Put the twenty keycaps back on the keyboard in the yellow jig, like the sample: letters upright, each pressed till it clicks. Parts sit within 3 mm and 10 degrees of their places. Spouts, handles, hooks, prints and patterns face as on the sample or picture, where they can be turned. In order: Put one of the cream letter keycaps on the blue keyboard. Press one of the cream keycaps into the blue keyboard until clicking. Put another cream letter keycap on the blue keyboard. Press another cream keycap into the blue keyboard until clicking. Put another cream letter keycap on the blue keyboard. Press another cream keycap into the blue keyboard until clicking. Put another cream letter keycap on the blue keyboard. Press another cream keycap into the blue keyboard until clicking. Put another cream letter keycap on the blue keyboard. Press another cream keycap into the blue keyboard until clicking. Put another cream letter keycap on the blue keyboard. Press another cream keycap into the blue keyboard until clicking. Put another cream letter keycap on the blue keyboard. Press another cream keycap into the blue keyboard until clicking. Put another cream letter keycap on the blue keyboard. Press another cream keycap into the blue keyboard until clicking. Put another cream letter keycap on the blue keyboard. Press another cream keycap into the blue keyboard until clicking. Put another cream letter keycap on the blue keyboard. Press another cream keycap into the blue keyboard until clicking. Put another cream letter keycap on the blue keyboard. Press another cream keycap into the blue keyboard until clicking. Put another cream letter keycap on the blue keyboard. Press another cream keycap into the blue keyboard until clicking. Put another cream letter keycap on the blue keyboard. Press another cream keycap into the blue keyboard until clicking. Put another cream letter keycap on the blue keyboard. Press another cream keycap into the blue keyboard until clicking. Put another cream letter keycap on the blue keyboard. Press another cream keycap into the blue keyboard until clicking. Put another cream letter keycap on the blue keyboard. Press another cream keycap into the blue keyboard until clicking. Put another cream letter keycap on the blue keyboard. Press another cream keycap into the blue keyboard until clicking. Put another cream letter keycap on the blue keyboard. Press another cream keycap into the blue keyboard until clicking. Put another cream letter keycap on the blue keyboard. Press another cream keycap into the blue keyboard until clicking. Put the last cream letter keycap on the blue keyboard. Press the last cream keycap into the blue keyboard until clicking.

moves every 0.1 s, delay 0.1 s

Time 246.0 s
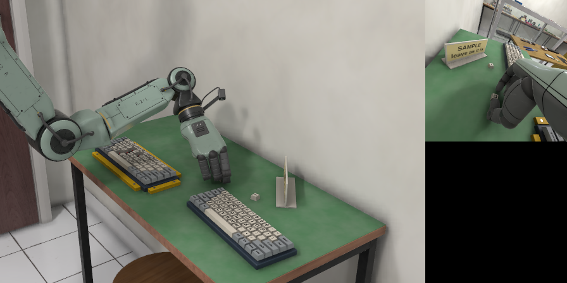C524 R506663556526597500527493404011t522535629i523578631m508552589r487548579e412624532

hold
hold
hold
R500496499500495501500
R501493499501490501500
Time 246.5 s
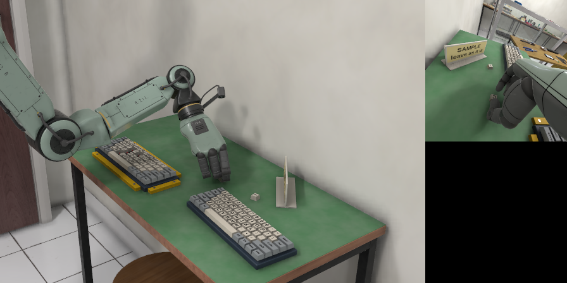C524 R506662557525597500528493404010t522535629i523578631m508552590r487548580e412624533

R501493499501485501500
R501495498500482501500
R500497498500481501500
R501497498501481500500
R501498499501481500500
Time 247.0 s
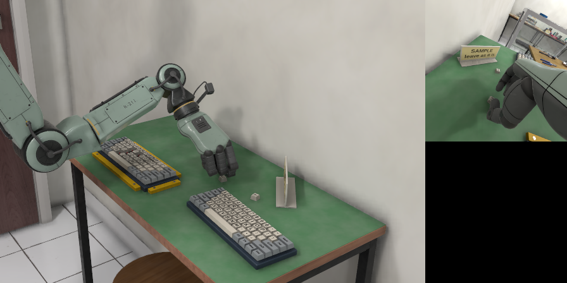C524 R506659556522597508556495417010t522535629i523578631m508552590r487548580e407627526

R500498499500482501500
R501498498500482501500
R501499499500481501500
R501499498500481501500
R501499499500481501500
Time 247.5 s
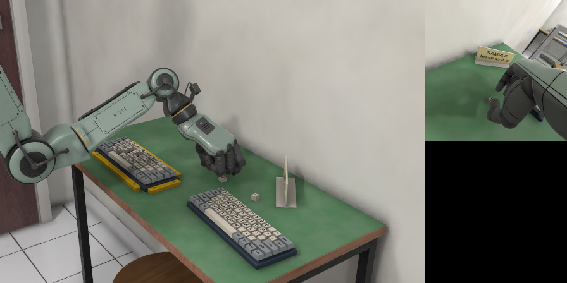C524 R506658556515598515582496443010t522535629i523578631m508552590r487548580e401631519

R501499499500481501500
R501500499500481501500
R501500499500482500500
R501500499500482500500
R501500499500481501500
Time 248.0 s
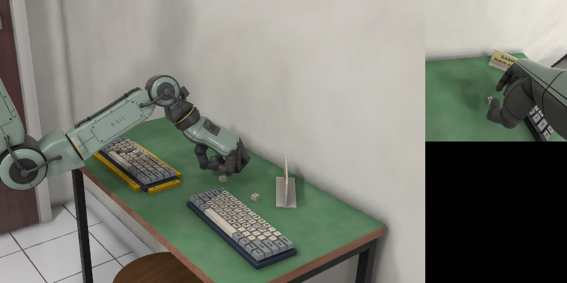C524 R507658555507598518597497475010t522535629i523578631m508552590r487548580e398632515

R501501499500481501500
R501501499499481501500
R501501499499481501500
R501502499500481501500
R501503499500482500500
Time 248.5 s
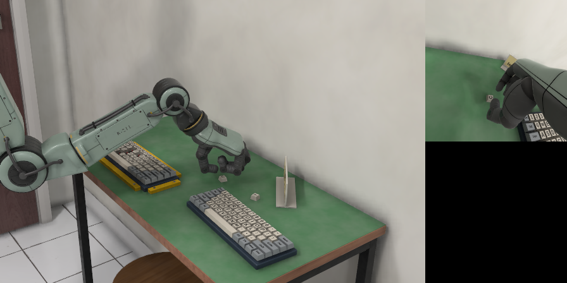C524 R507658555499598518599499512010t522535629i523578631m508552590r487548580e400632512

R501504499499484500500
R501505500499487501500
R501503500500493500500
hold
hold
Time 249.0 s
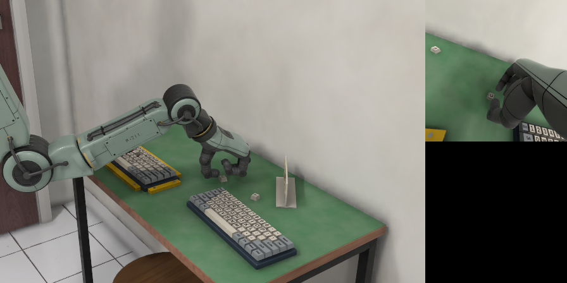C524 R507660555494599516594500534010t522535629i523578631m508552590r487548580e404631511

hold
R500501500
hold
Re499495500
Re498490500
Re497487499
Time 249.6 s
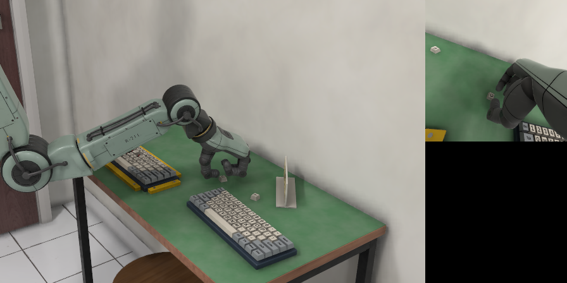C524 R507660555495599516594500533010t522535629i523578631m508552590r487548580e404630511

Re497487499
Re496485499
Re496483499
R500501500500500500500e496481499
Re497480499
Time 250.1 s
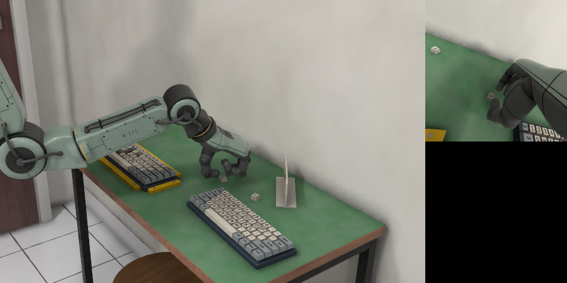C524 R507660555494599516594500534010t522535629i523578631m508552590r487548580e402622510

Re497480499
Re497480499
Re497480499
Re498480500
Re498480500
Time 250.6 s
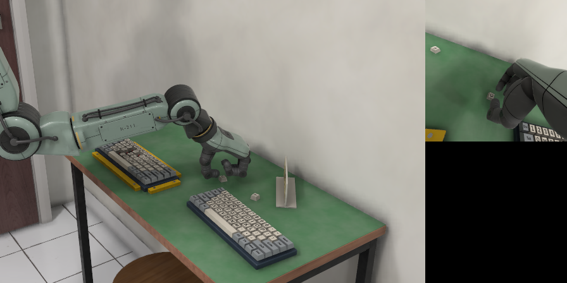C524 R507661555494599516594500534010t522535629i523578631m508552590r487548580e400611510

Re499480500
R499499500e499481500
Re500484500
Re500486500
Re501489500
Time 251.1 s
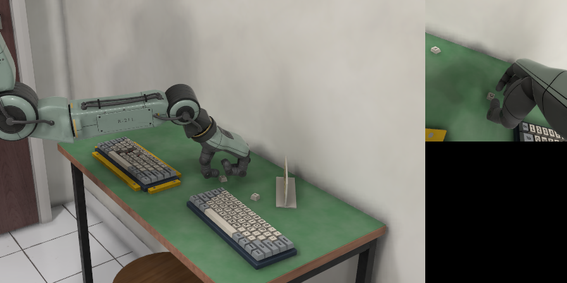C524 R507660555494599516594500534010t522535629i523578631m508552590r487548580e400601510

Re501491500
hold
R500499500e500496500
hold
hold
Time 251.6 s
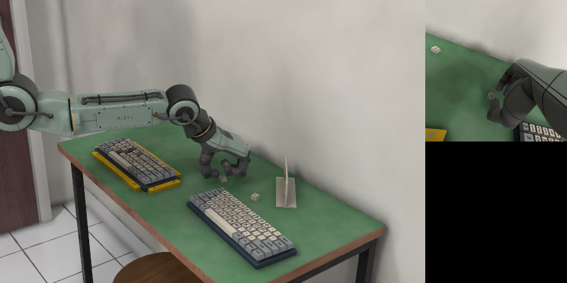C524 R507660555494599516594500534010t522535629i523578631m508552590r487548580e400596510

hold
R501503503
R502507506t500501500i500498500
R501507506i500498499
R500506503t501503499i501496498m500500497r500501498
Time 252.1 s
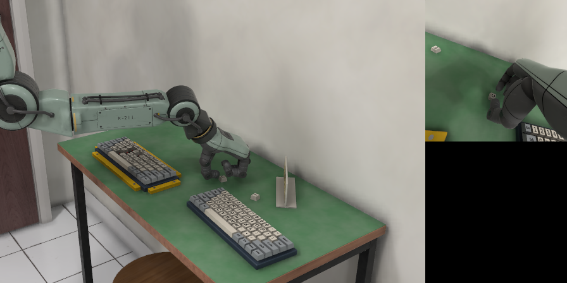C524 R507662556494599516594500534010t522536629i523577631m508552590r487548580e401596510

R500503501t500502500i500498500m500501500r499500500
Rt500500499i500499500m499500500r499500500
Rt500499501i500500501m500500502r500500501
Rt500499500i500499500m500500501
Rt500502499i500497499m500500498r501500498
Rt500502500i500497500m500500501r500500501
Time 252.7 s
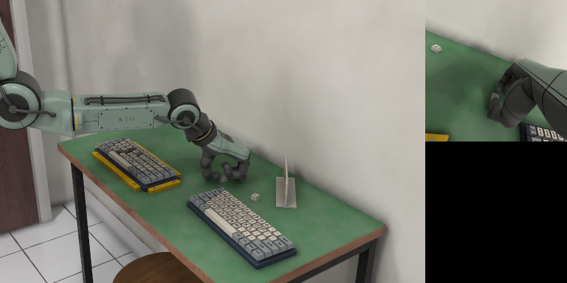C524 R507664557494599516594500534007t522537629i524574631m508552589r486549579e402596511

Rt500504500i501495500m500500501r500500501
hold
Rt500503500i500498500
Rt500499500
Rt500500499i500498499m500500499r500500499
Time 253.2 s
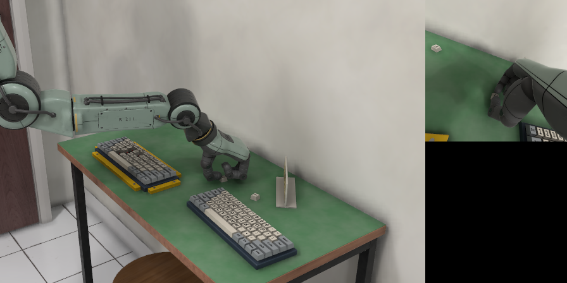C524 R507663557494599516594500534001t522541629i524570631m508552590r487549580e402596511

R499500500t500501499i500497499m500500496r500500496
R494496502500503500500t500503499i500496498
R486491505500508500500m500500496r500500496
R477489509500513500500i501496499m500500496r500500497
R470490511500517501500m500500496r500500497
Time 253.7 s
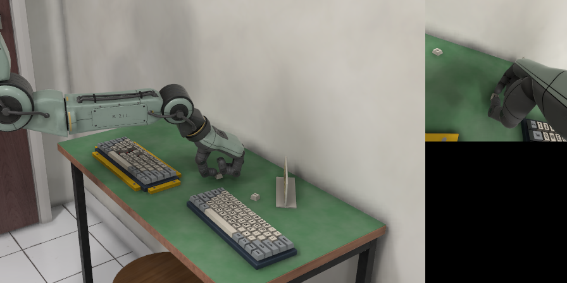C524 R503661558496599516597500526001t522540628i524568630m508552585r487549575e398597510

R468491511500518501500m500500496r500501497
R468492511500519500500m500500497r500501497
R468493512500519500500
R468494512500519501500
R468495512499519501500
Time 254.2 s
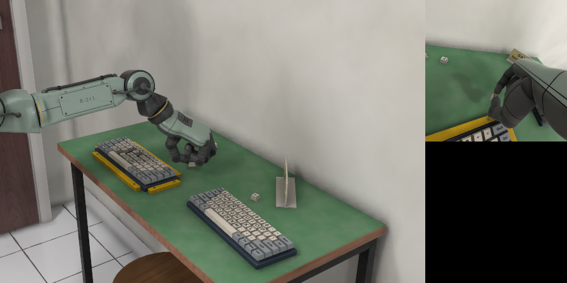C524 R486656565502598517600500491001t522540629i525568631m508553580r487550571e383599508

R468495512499519501500
R468495512500518501500
R468495512500518501500
R468496512500519501500
R468497513500519501500
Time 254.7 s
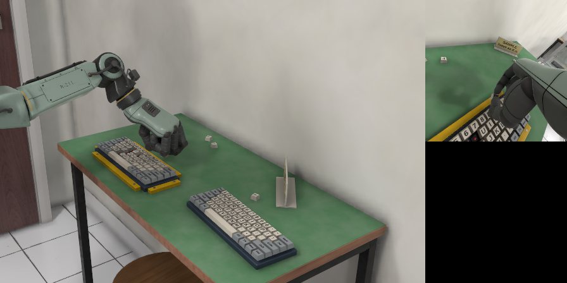C524 R467653572509598515588499453001t522540629i525568631m508552580r487550571e378599507

R468497513500518501500
R468498513500518502500
R468499512500519502500
R468499513499519502500
R468502513499519502500
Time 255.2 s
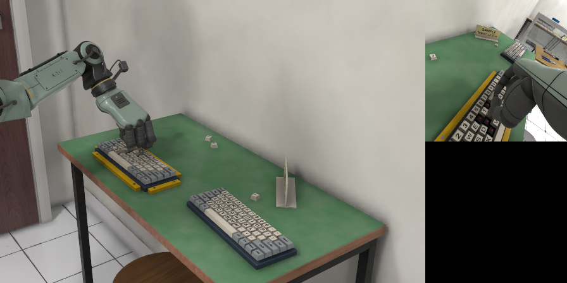C524 R452651578514598512568499427001t522540629i525568631m508552580r487550571e380599513

R469504513500518502500
R476507510500514502500
R483509506500510502500
R491506503
Rt501504498i500497498m500501499r500501499
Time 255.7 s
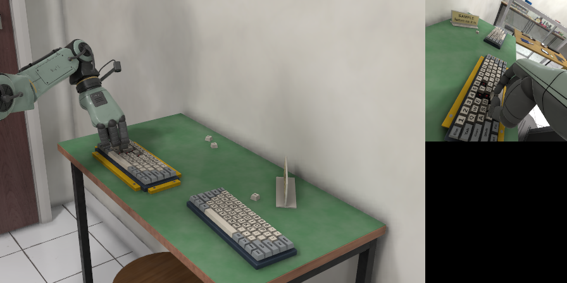C524 R439654583516598508547500412001t522540629i525568631m508552580r487550571e382597522

hold
hold
R500504501t502506498i501495498m500500499
R500507501t501507497i501495497m500500498r500501499
R500507500i501494497r500501498
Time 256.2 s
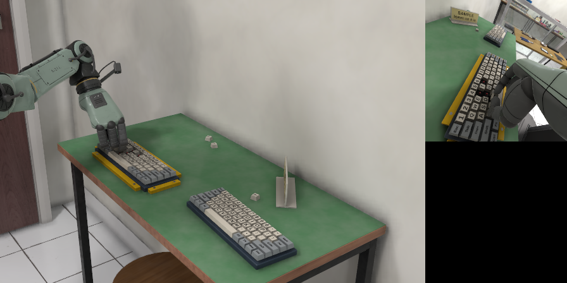C524 R439655583515599508547500412002t523540629i524568631m508553578r487551570e382597523

R500506500t501507497m500501498
R500505500
R500504500t501506498i501495498
Rt500502499i500498499m500499501
Rt500499500i500501500
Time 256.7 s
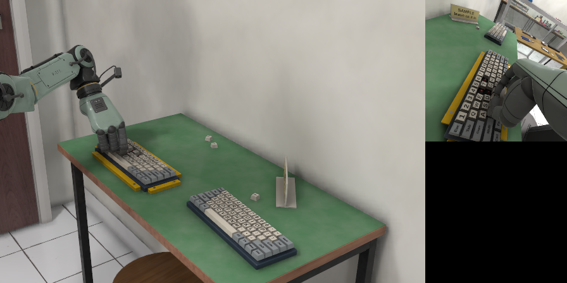C524 R439658583515598508547500412002t523540629i524568631m508554576r487552568e382597523

hold
Rt500498500
Ri500502500
Rt500497500
Ri499503500
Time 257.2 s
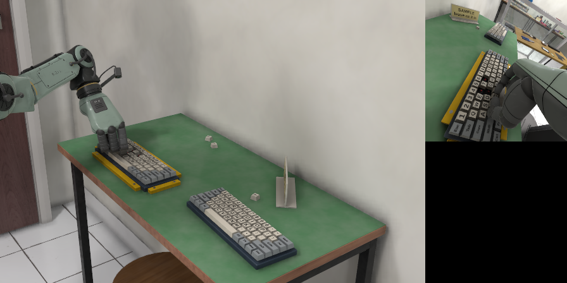C524 R439658583515599508547500412004t523539628i525569630m508553577r487552568e382597523

Ri499502501
R500497500
R500495500499500501500t500500501i500499501m500499513r500497512
R501496500496495503500t500504501i501495500
R501498501492490506500t500505500i501494499
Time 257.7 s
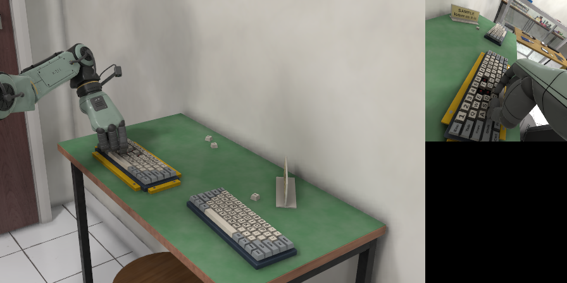C524 R439657583513599506550499413004t523538629i524569631m508552587r487548577e383597523

R501499501490488507500t500506500i501494500
R501500501491488506500t499505500i500495500
R500502500495492504500i500497500
R500504500498498501500t500504500
R500508500500503500500t500505500
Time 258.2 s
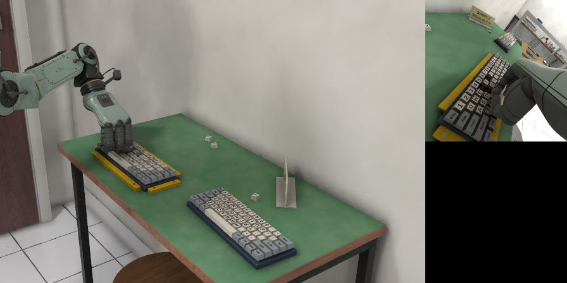C524 R438657583503600495563494423000t522545629i525563631m508552590r487549580e384597526

R500512500500506500500t500505500
R500517499500505500500t501500499i500499500
R500522499t501501499i500497499m500500498r500500498
R500521498t502503499i501495499m500499496r500500496
R500520499i501494500
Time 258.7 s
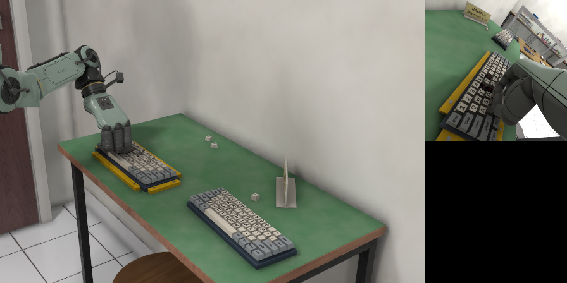C524 R438659583505600496558494419000t521548625i526563627m508552589r487549578e385596528

Rm500500496r500500496
Rm500500496r500500497
R500517499i500495501r500500497
R500505499t501500502i499500502m500499500r500500501
R501493500t501493503i498508503m500500503r500500504
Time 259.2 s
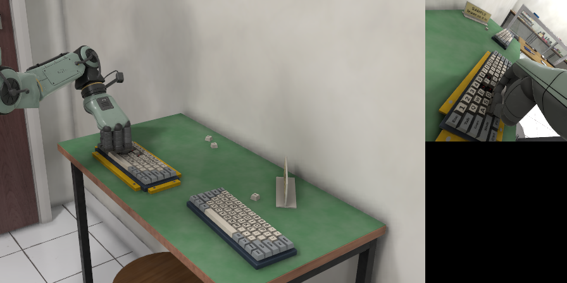C524 R438659583504600497558495419000t522547625i526562627m508552583r487549573e384596528

R505489503499499501500t501488504i498515503r500500506
R511489506501498500500t500489502i498513502m500500503r500500505
R520493511502496499500m500500503
R529496518503494499500m500501504
R537499523504493499500
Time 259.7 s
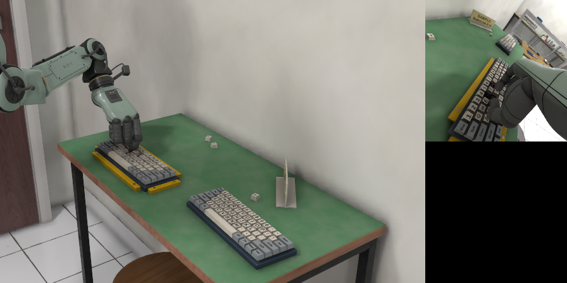C524 R445655587504600498562496422010t522535629i523577631m508551588r487549580e386595530

R540500525505493499500
R541501525505493499500
R542501525505492499500
R542502526505492499500
R542504526506493499500
